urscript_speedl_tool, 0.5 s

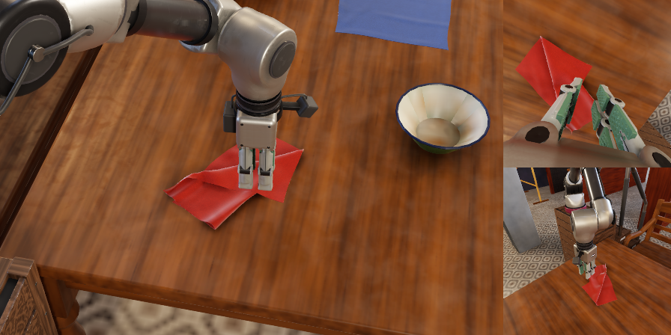R 17 953 842, 0 100 0, -10 0 -99, 28. Camera 1789, 1 75 66, 100 -1 0

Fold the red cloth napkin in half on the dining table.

speedl(in_tool([0.086, 0.006, 0.048, 0.00, 0.00, 0.53]), a=5)
rq_move(191)
